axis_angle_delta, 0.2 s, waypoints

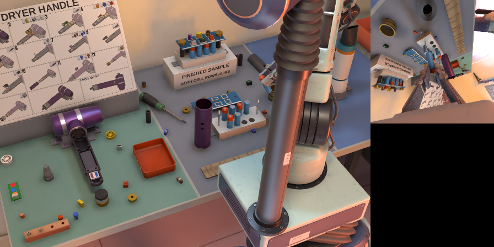R 382 -133 181, 19 61 -77, -96 29 -1, 16. Base. Camera -633 562 1125, 67 -29 -68, -39 -92 0

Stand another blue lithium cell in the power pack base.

position: -0.7 2.8 -1.7; rotation: 0.85 -0.31 -0.43 9.4; gripper: 0.0
base: 0.0 0.0 0.0
